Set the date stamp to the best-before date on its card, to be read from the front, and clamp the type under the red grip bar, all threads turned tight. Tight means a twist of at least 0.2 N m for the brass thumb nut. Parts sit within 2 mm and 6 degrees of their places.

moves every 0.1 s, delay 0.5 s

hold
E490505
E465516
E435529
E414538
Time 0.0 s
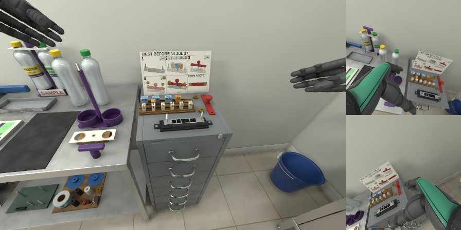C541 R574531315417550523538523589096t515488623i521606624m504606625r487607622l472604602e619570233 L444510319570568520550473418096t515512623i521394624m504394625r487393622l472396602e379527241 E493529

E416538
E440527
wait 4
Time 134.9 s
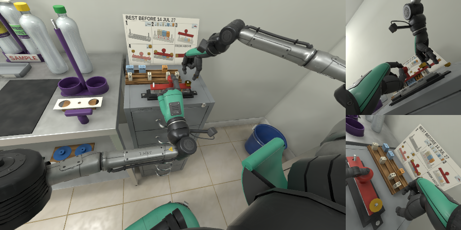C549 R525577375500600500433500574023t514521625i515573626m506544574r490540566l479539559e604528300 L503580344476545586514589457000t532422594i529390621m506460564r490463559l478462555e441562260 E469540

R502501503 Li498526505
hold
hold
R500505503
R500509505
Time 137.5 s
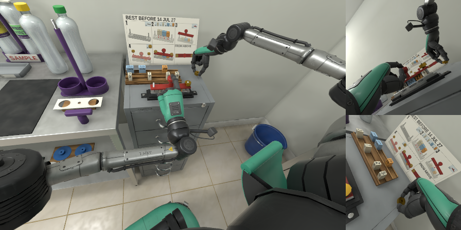C549 R535579386501600500434500575009t515529624i516563625m506544568r491540560l479540554e602528302 L503580344476545586514589457000t532422594i529390621m506460564r490463559l478462555e441562260 E469540

R492493497
R482486493m500501499r500502499e498493504
R468480488e493490508
R458477485500500499500e489489511 Li498525505
R454478481e486489513
R454477479
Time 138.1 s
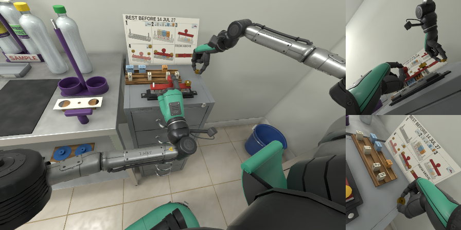C549 R535578386501600500434500575009t515529624i516563625m507544564r490541557l478541551e602528302 L503580344476545586514589457000t532422594i529390621m506460564r490463559l478462555e441562260 E469540

R455479475
R457482470499499501500
R459487465
R462492462e488491507
R466501459e490492506
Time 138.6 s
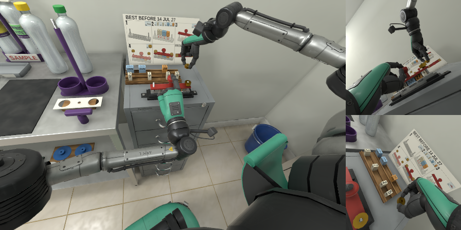C549 R516567378502600501434501575009t515529624i516563625m507545563r490543556l478541551e597522307 L503580344476545586514589457000t532422594i529390622m506460564r490463559l478462555e441562260 E469540

R472508459e491494505 Li497525504
R480513468500500501500e494496503
R488515479e497500502
R495510491
hold
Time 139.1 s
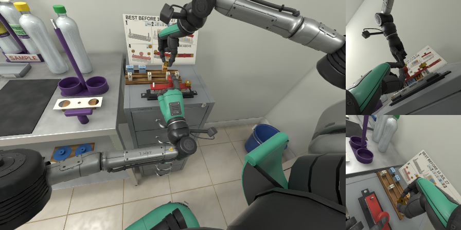C549 R495560360501600500433501574009t515529624i515563625m507545563r490543556l478541551e590517311 L503580344476545586514589458000t532422594i529390622m506460564r490463559l478462555e441562260 E469540

R500500501
hold
Li498525505
R500503501
R500505502
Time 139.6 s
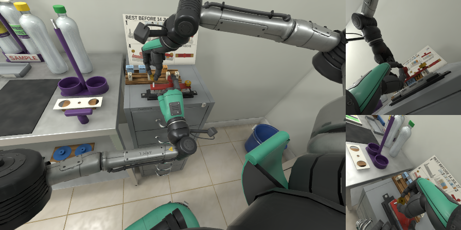C549 R488565348500600500433500574009t515529624i516563625m507545563r490543556l478541551e589517312 L503580344476545586514589457000t532422594i529390621m506460564r490463559l478462555e441562260 E469540

R500506502
R500506501
R500506501
R501506501
R501507501
R500507501 Li497525506
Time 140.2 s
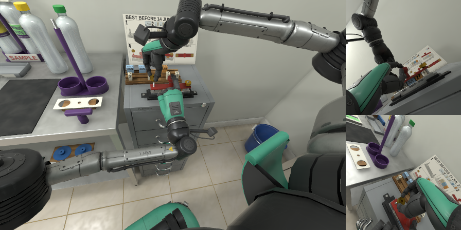C549 R488566348500600500433500574009t515529624i516563625m507545563r490543556l478541551e589517312 L503580344476545586514589457000t532422594i529390621m506460564r490463559l478462555e441562260 E469540

R500507501
R500506501
R500506500
R500505501 Li498525505
R500504501 Li498524505
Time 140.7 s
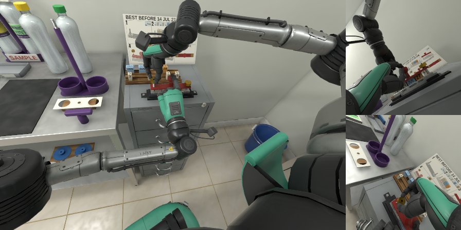C549 R488569348500600500433500574009t515529624i516563625m507545563r490543556l478541551e589518312 L503580344476545586514589457000t532422594i529390621m506460564r490463559l478462555e441562260 E469540

hold
R500502501
hold
Rt501510498i501491498
Rt500503499i500497499
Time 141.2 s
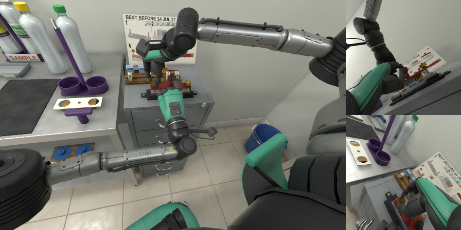C549 R488572348500600500433500574009t515530624i515563625m507545563r490543556l478541551e589519312 L503580344476545586514589457000t532422594i529390622m506460564r490463559l478462555e441562260 E469540

Rt500499500i500501500
Rt500499500i500501500
Rt500498500i500502500
Rt500498500i500502500 Li497524504
Rt500497500i500503500
Ri500503500m500499503r500499502l500499502
Rm500499506r500497503l501497503
Rr500498506l500498505 Li497525505
Rm500500506r500499504
R500502501m500500502l500500502
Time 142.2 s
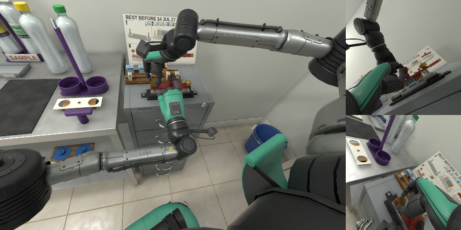C549 R488572348500600500433500574014t515526624i515566625m507545563r490543556l478541551e589519313 L503580344476545586514589457000t532422594i529390621m506460564r490463559l478462555e441562260 E469540

R500504501m500500502r500500502l501500502
Rm500500502r500500502 Li498525505
Rr500500502l501500502
Rm500500502r500500502l500500502
Rm499500502r500500502
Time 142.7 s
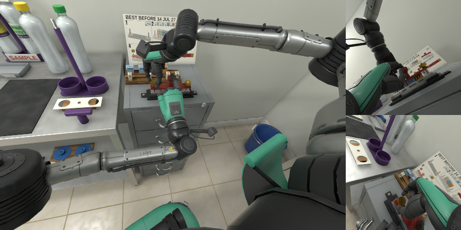C549 R488572348500600500433500574017t515525624i515569626m507544570r490540561l478539556e589519313 L503580344476545586514589457000t532422594i528390621m506460564r490463559l478462555e441562260 E469540

Rt500502500i500497500r500500502
Rt500504500i500495500
Rt500504500i500495500m500500501 Li497525506
Rt500504500i500494500
Rt500499500i500494500
Rt500502500i500496499
Rt501507498i501492497m500500498r500500499l500501499
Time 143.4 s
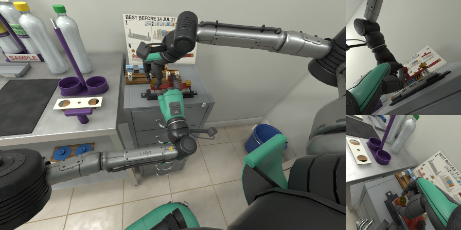C549 R488573348500600500433500574016t515525624i515569626m506544573r490540565l479539559e589519313 L503580344476545586514589457000t532422594i529390621m506460564r490463559l478462555e441562260 E469540

Rt501513497i502488496m500500497r500500497l501500497 Li498525505
Rt501513496i502488496m500500497l501501497
Rt501513496i502487496m500500497r500500497
Rt501513497m500500497r500500497l501501498
Rm500500497l500500498
Rm500500497r500500497l500500498
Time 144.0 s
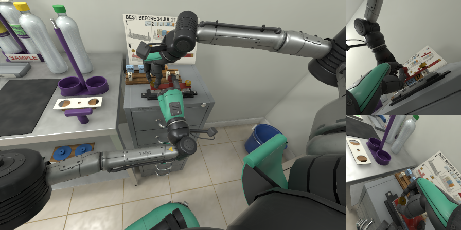C549 R488573348500600500433500574010t515528624i515563626m506544574r490540566l478539559e589519313 L503580344477545586514589457000t532422594i529390621m506460564r490463559l478462555e441562260 E469540

hold
Rm500500497r500501497l500501498
hold
Rm500500497r500501498l500501498 Li497525504
hold
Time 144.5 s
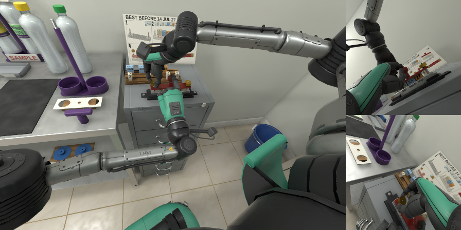C549 R488573348500600500433500574009t515529624i516563625m506544569r490540561l479540555e589519313 L503580344476545586514589457000t532422594i529390622m506460564r490463559l478462555e441562260 E469540

hold
Rm500501499r499501499l500501499
hold
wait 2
Rt501507498i501494498m500500501r500500501l500500501
Rt500496500i500504500m500500502r500499502l500499502 Li497525505
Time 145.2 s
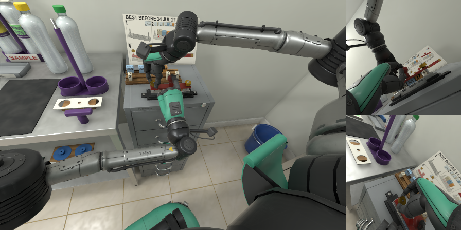C549 R488573348500600500433500574009t515529624i516563625m506545563r490542557l478542551e589519313 L503580344476545586514589457000t532422594i529390621m506460564r490463559l478462555e441562260 E469540

Rt498495500i501505500m500500503r500499503
Rt493497500i506503500m500500503l501499502
Rt488502500i512498500r500500502 Li498525505
Rt486507500i513493500m500500502r500500502l501500501
Rt491508500i509492500l500500501
Rt499510500i501491499m500500502l500500501
Rt508512499i495488497r500500501 Li497525506
Rt511514498i492487496
Rt513509499i495491497r500500501l501500501
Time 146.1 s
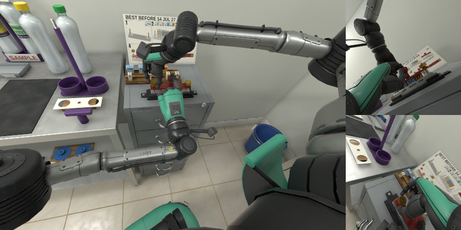C549 R488573348500600500433500574015t508525624i522567625m506545567r490541559l478541554e589519313 L503580344476545586514589457000t532422594i529390621m506460564r490463559l478462555e441562260 E469540

Ri495492497
Rt513509498i495492496 Li498525505
Rt512510497i494491496
Rt513511496i494491495m500500501
Rt513513496i495490495
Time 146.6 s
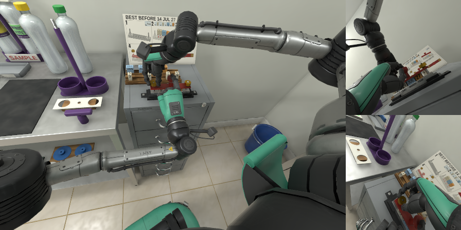C549 R488573348500600500433500574001t501534624i527556625m506545569r490541561l478541555e589519313 L503580344476545586514589457000t532422594i528390622m506460564r490463559l478462555e441562260 E469540

Rt512514496i495489496r500500501
Rt511515496
hold
Rt504499500i498501500
Rt502496500i498503500
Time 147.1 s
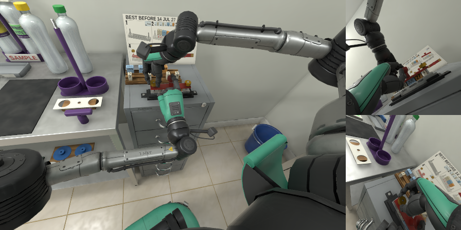C549 R488573348500600500433500574007t506530625i523560626m506545569r490541562l479541556e589519313 L503580344476545586514589457000t532422594i529390622m506460564r490463559l478462555e441562260 E469540

Rt501495499i499504499
Rt496497499i504502499
Rt489501500i510499500 Li498524504
Rt485505500i514495500
Rt486508500i512493500
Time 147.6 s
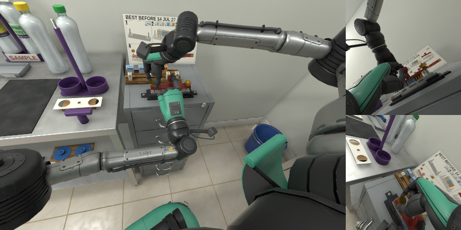C549 R488573348500600500433500574010t515529625i516564626m506545570r490541563l479541556e589519312 L503580344476545586514589458000t532422594i529390622m506460564r490463559l478462555e441562260 E469540

Rt495509500i505492500
Rt504511499i497489498
Rt511513498i493486496 Li497525505
Rt513510499i494490497
R500500501
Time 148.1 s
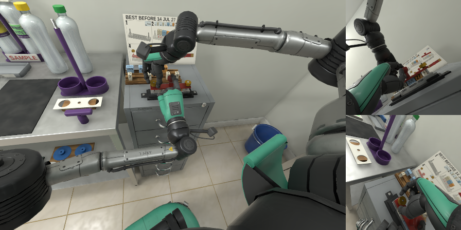C549 R488573348500600500433500574013t506526625i525565626m506545570r490541563l479541556e589519313 L503580344476545586514589457000t532422594i529390621m506460564r490463559l478462555e441562260 E469540

Rt512509499i494492497
Rt512510498i494491496
Rt513511496i494491495
Ri494490495
Rt512513495i494489495
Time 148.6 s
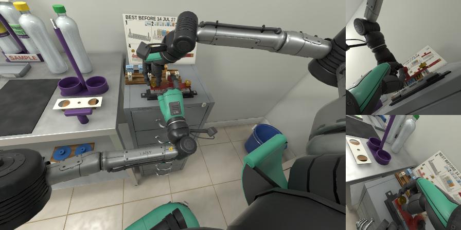C549 R488573348500600500433500574002t503533625i528556625m506545570r490541563l479541556e589519312 L503580344476545586514589457000t532422594i529390621m506460564r490463559l478462555e441562260 E469540

Ri495488495
Rt509515495
Rt503500500i498501500
Rt500497500i499503500
Rt499495500i499505500 Li497525506
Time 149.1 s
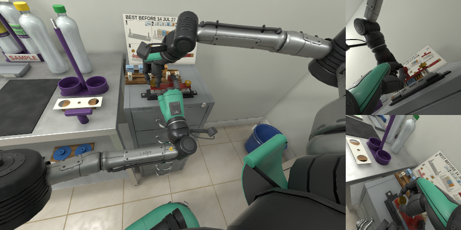C549 R488573348500600500433500574007t509530625i523560626m506545570r490541563l479541556e589519312 L503580344476545586514589457000t532422594i529390621m506460564r490463559l478462555e441562260 E469540

Rt497496500i501503500
Rt491499500i507501500
Rt486504500i513496500
Rt485507500i514493500 Li498525505
Rt491508500i508492500
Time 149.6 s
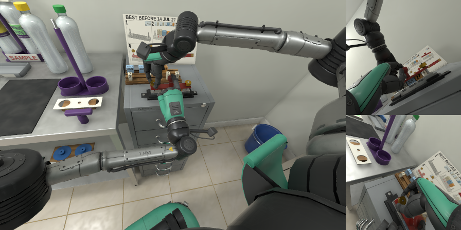C549 R488573348500600500433500574012t517527625i515565626m506545570r490541563l479541556e589519312 L503580344476545586514589457000t532422594i529390621m506460564r490463559l478462555e441562260 E469540

Rt501510499i500491498
Rt509513499i494487497
Rt511514498i492487496
Rt512509499i494491497
Rt512509498i495492496
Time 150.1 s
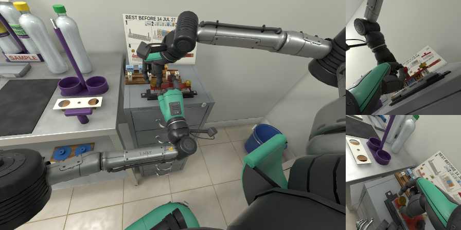C549 R488573348500600500433500574009t501529625i530562626m506545570r490541563l479541556e589519312 L503580344476545586514589457000t532422594i529390622m506460564r490463559l478462555e441562260 E469540

Rt513510498i496492496
Rt512511497i495492496
Rt512512496i494491496
Rt511513496i494490496 Li497524504
Rt510514495i495489495
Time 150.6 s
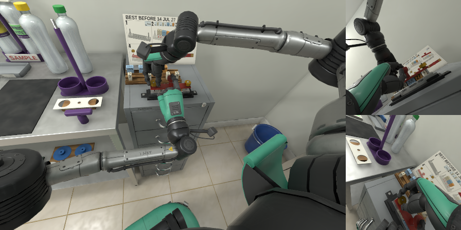C549 R488573348500600500433500574002t502533625i526556625m506545570r490541563l479541556e589519313 L503580344476545586514589457000t532422594i529390622m506460564r490463559l478462555e441562260 E469540

Rt508515495
Ri499487496 Li497525505
Rt500498499i498502500
Rt499494500i499505500
Rt497494500i499505500
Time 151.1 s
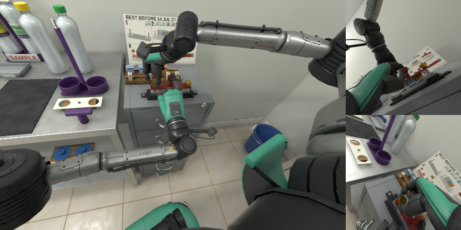C549 R488573348500600500433500574008t512530625i521560626m506545570r490541563l479541556e589519313 L503580344476545586514589457000t532422594i529390621m506460564r490463559l478462555e441562260 E469540

Rt493497500i505503500
Rt487501500i511499500
Rt484506500i514494500
Rt488508500i510492500
Rt497510500i503491499
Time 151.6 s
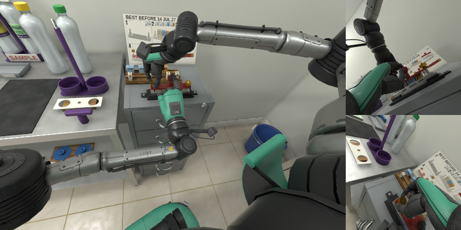C549 R488573348500600500433500574011t518528624i515564626m506545570r490541563l479541556e589519313 L503580344476545586514589457000t532422594i529390621m506460564r490463559l478462555e441562260 E469540

Rt506512499i496489497
Rt511514498i493487496
Rt513509499i495491497
Ri495492497
Rt513509499i495492497
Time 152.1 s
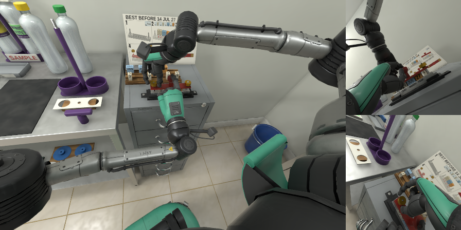C549 R488573348500600500433500574009t500529625i530562626m506545570r490541563l479541556e589519312 L503580344476545586514589457000t532422594i529390621m506460564r490463559l478462555e441562260 E469540

Rt513510498i494491496
Rt513511497i494491496 Li497525506
Rt513512496i494490495
Rt512514495i495489495
Rt511514495i496487495
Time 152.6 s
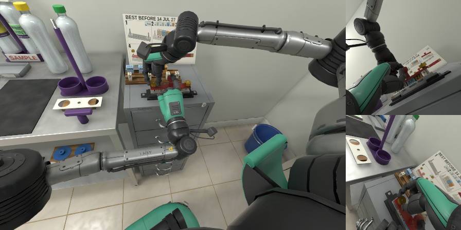C549 R488573348500600500433500574002t503533625i527557625m506545570r490541563l479541556e589519312 L503580344476545586514589457000t532422594i529390621m506460564r490463559l478462555e441562260 E469540

Rt509515495
Rt504499500i498501500 Li498525505
Rt502497500i499504500
Rt501495500i499504500
Rt497497500i502503500 Li498526505
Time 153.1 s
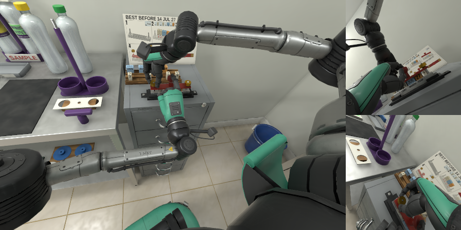C549 R488573348500600500433500574009t511530625i519562626m506545570r490541563l479541556e589519312 L503580344476545586514589457000t532422594i528390621m506460564r490463559l478462555e441562260 E469540

Rt490500500i508500500
Rt485504500i513496500
Rt486507500i514493500
Rt493508499i507492499
Rt503511499i499490498
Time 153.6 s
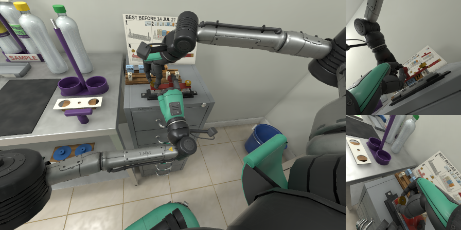C549 R488573348500600500433500574014t516526625i515566626m506545570r490541563l479541556e589519312 L503580344476545586514589457000t532422594i529390622m506460564r490463559l478462555e441562260 E469540

Rt510513498i493487496
Rt511513498i493487496 Li497525504
Rt512509499i495491497
Ri495491497
Rt513509498i494491496
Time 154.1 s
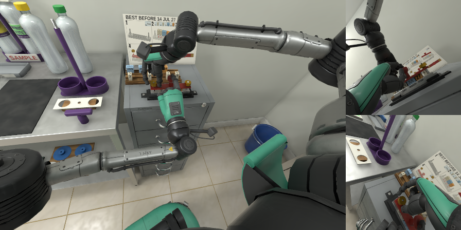C549 R488573348500600500433500574007t499531625i531561626m506545570r490541563l479541556e589519313 L503579344476545586514589458000t532422594i529390622m506460564r490463559l478462555e441562260 E469540

Rt513510497i493491496
Rt513511496i493490495 Li498525505
Rt513513496i494489495
Rt512514496
Ri498487496
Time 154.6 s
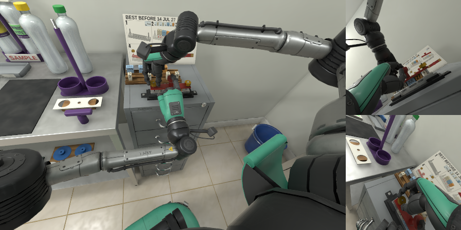C549 R488573348500600500433500574002t503533625i527557625m506545570r490541563l479541556e589519312 L503580344476545586514589457000t532422594i529390621m506460564r490463559l478462555e441562260 E469540

Rt508516495
Rt502498499i498502500
Rt501495500i499504500
Rt498495500i500504500
Rt492498500i506502500
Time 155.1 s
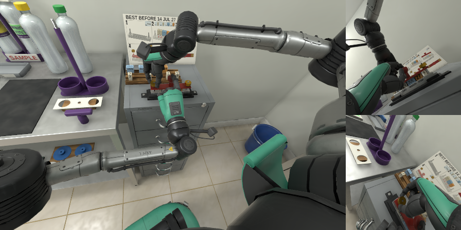C549 R488573348500600500433500574009t512529625i518563626m506545570r490541563l479541556e589519312 L503579344476545586514589457000t532422594i529390621m506460564r490463559l478462555e441562260 E469540

Rt486502500i512498500
Rt484507500i514493500
Rt490508500i510492499 Li497525506
Rt499510499i502491498
Rt508512499i495488497
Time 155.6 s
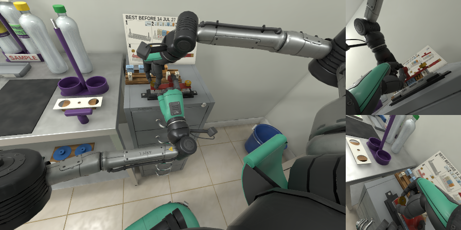C549 R488573348500600500433500574016t516525625i516567626m506545570r490541563l479541556e589519312 L503579344476545586514589457000t532422594i529390621m506460564r490463559l478462555e441562260 E469540

Rt511514498i492486496
Rt512509499i494491497 Li498524505
Rt512509499i495492497
Rt512509498i495492496
Rt512510497i494492496
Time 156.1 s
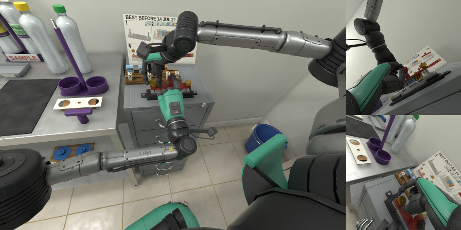C549 R488573348500600500433500574004t500533625i531559625m506545570r490541563l479541556e589519312 L503580344476545586514589457000t532422594i529390621m506460564r490463559l478462555e441562260 E469540

Rt512511497
Rt512513496i494490496
Rt511514496i495489496
Rt510515495
hold
